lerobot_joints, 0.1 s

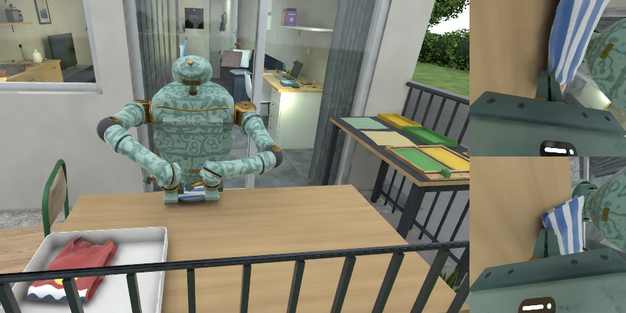R joints 114 12 -115 77 -84 107 108, 476 -62 808, -54 -2 -84, -84 -5 54, 3. L joints 88 21 -76 85 155 -137 32, 462 81 809, -54 -5 -84, -84 -5 54, 2. Torso joints 176. Base. Camera 1445 94 1461, -90 7 -43, 6 100 4
{"right_j1.pos": 113.7, "right_j2.pos": 12.0, "right_j3.pos": -114.8, "right_j4.pos": 76.8, "right_j5.pos": -83.5, "right_j6.pos": 106.9, "right_j7.pos": 107.9, "right_grip.pos": 3, "left_j1.pos": 88.3, "left_j2.pos": 21.5, "left_j3.pos": -75.8, "left_j4.pos": 85.3, "left_j5.pos": 155.4, "left_j6.pos": -136.9, "left_j7.pos": 32.5, "left_grip.pos": 2, "t1.pos": 176.3, "forward.pos": 0.0, "left.pos": 0.0, "turn_left.pos": 0.0}

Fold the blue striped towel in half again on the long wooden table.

{"right_j1.pos": 113.6, "right_j2.pos": 10.0, "right_j3.pos": -115.7, "right_j4.pos": 71.8, "right_j5.pos": -83.7, "right_j6.pos": 109.0, "right_j7.pos": 104.0, "right_grip.pos": 0, "left_j1.pos": 89.1, "left_j2.pos": 20.3, "left_j3.pos": -76.0, "left_j4.pos": 81.2, "left_j5.pos": 155.8, "left_j6.pos": -138.2, "left_j7.pos": 30.6, "left_grip.pos": 0, "t1.pos": 176.2, "forward.pos": 0.0, "left.pos": -0.2, "turn_left.pos": 0.0}
